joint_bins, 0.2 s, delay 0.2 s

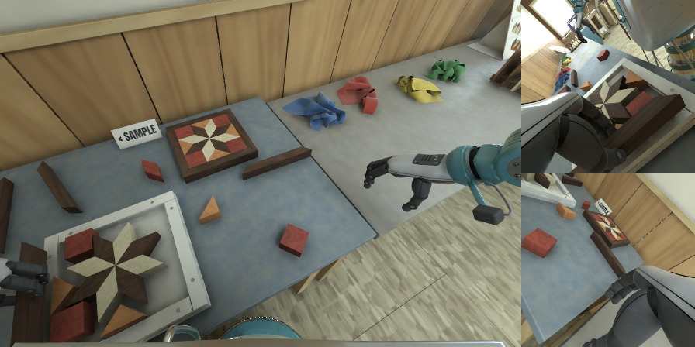R joints 56 83 -62 128 79 -46 -1, 401 -279 102, 0 0 -100, 71 71 0, 71, tips 15 3 124, 21 90 126, 4 90 126. L joints -36 37 57 130 95 -96 -62, 212 403 88, 0 1 -100, -46 89 0, 19, tips 16 -28 124, 22 -61 125, 5 -62 126. Torso joints 310. Base. Camera 142 0 518, 61 0 -80, 0 -100 0

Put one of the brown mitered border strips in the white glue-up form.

128 128 128 128 128 128 128 190 128 128 128 128 128 128 128 128 128 129 127 123 128 124 131 127 11 128 128 128 128 128 128 128 128 128 128 128 128 128
